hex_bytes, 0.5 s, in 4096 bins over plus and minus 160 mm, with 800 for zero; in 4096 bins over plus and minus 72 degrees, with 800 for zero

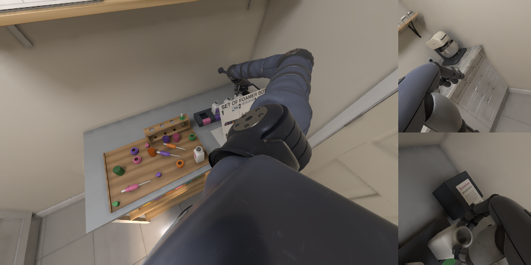R 264 569 717, 12 99 -5, 69 -5 72, 25, tips 15 26 124, 23 65 125, 6 66 125, -10 43 56, -22 41 51. L -553 318 -188, -33 94 10, 90 34 -26, 96, tips 15 12 123, 21 -106 124, 4 -106 125, -13 -107 122, -28 -104 102. Base. Head -54 55. Camera 703, 0 82 57, 100 0 0

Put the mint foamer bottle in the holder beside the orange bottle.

7868348CF8378847FEE62800800800800800800800800800800800800800800800800800800800800800000800800800800800800800800800800800800800800800800800800800800
